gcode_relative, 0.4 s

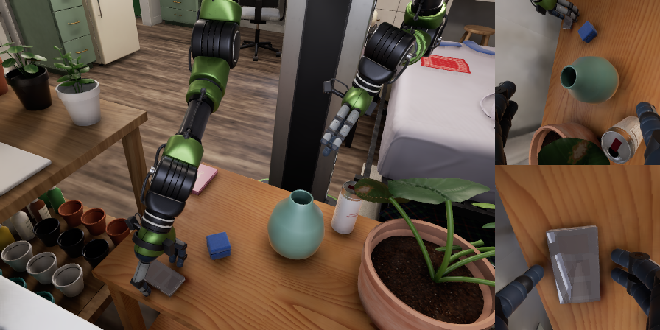R 638 -135 637, 0 0 -100, -99 15 0, 73, tips 0 -46 145, 12 44 147, -12 44 147. L 327 126 866, 66 -25 -71, -75 -9 -66, 126, tips 0 75 145, 12 -74 147, -12 -74 147. Camera 959 180 1265, -74 -29 -61, -39 92 4

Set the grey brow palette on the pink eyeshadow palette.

T1 G91 G1 X0.1 Y0.6 Z-0.8 A0.0 B0.0 C0.0 S49.5
T1 M100 (thumb) 0.0 11.5 -0.1
T1 M100 (index) 0.0 -12.0 -0.1
T1 M100 (middle) 0.0 -12.0 -0.1
